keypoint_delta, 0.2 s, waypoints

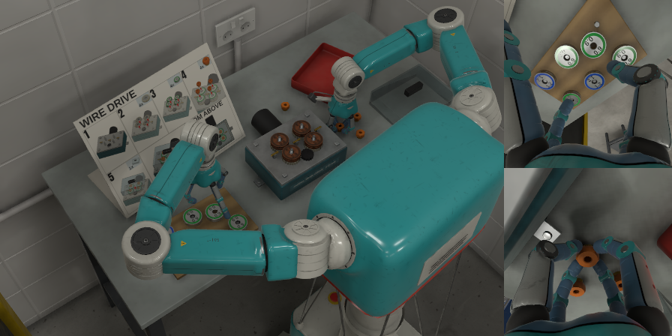R 238 1434 1214, 0 100 0, 81 0 58, 22, tips 0 -18 124, 18 0 123, 0 17 123, -18 0 123. L -129 1311 899, 0 100 0, 81 0 59, 60, tips 0 37 124, 93 0 111, 0 -36 123, -92 0 112. Base. Camera 1453, -1 80 60, 100 1 0

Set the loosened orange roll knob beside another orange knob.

R500501500497501498505501504t500497500i503500500m500503500r497500500 L500500500503500503496500498i503500497m500500500r496500496
